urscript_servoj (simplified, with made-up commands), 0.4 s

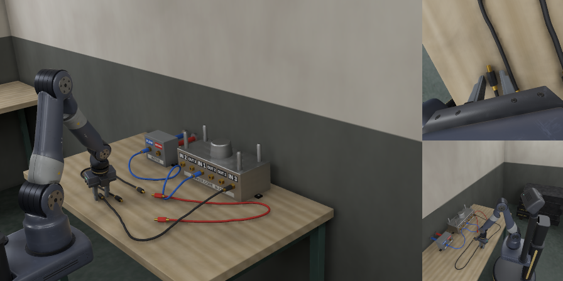R joints -16 27 118 27 30 -82, 374 143 14, 7 25 -96, 97 -26 0, 33. Torso joints 448. Base. Camera -654 -1455 938, 67 65 -36, 67 -74 -6
servoj([-0.2793, 0.4719, 2.0523, 0.4701, 0.5205, -1.4284])
rq_move(178)
set_torso([0.448])
set_base([0.000, 0.000, 0.0000])

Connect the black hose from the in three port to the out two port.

servoj([-0.2794, 0.4755, 2.0521, 0.4716, 0.5175, -1.4306])
rq_move(251)
set_base([0.000, 0.000, 0.0002])
